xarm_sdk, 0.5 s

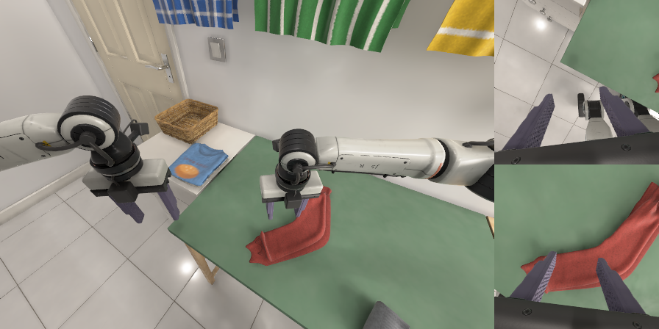R 419 -105 879, 11 -7 -99, 6 -100 7, 67. L 376 218 943, 0 0 -100, 9 -100 0, 75. Base. Head 0 45. Camera 151 0 1341, 71 0 -71, 0 -100 0
right.set_servo_cartesian([419.4, -104.9, 878.5, 175.7, -5.9, 4.1])
right.set_gripper_position(443)
left.set_servo_cartesian([375.8, 218.1, 943.4, 179.7, -0.2, 5.0])
left.set_gripper_position(500)
base.move(0.0, 0.0, 0.0)
head.move(-0.1, 44.9)

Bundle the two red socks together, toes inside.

right.set_servo_cartesian([374.1, -54.8, 857.3, 176.6, -2.0, 11.8])
left.set_servo_cartesian([379.5, 251.8, 948.3, 179.7, -0.2, 4.0])
left.set_gripper_position(507)
head.move(-0.2, 44.7)
